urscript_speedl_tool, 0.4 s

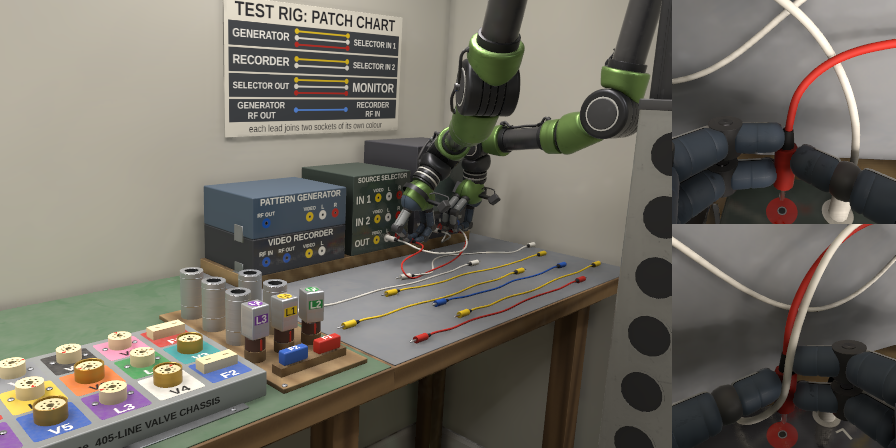R 304 362 1575, -39 88 -27, -56 -46 -69, 4, tips 0 -10 126, 12 11 130, -12 11 130. L 187 366 1471, -10 99 9, -76 -2 -65, 4, tips 0 12 126, 12 -8 129, -12 -10 130. Base. Camera 413, 1 21 98, 100 -3 0

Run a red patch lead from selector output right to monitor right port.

speedl(in_tool([-0.024, -0.003, 0.002, 0.00, 0.00, 0.00]), a=5) # right
rq_move(255) # right
set_thumb([0.000, 0.000, 0.000]) # right
set_index([0.000, 0.000, 0.000]) # right
set_middle([0.000, 0.000, 0.000]) # right
speedl(in_tool([-0.024, 0.000, 0.002, 0.00, 0.00, 0.00]), a=5) # left
rq_move(255) # left
set_thumb([0.000, 0.000, 0.000]) # left
set_index([0.000, 0.000, 0.000]) # left
set_middle([0.000, 0.000, 0.000]) # left
set_base([0.000, 0.000, 0.000])
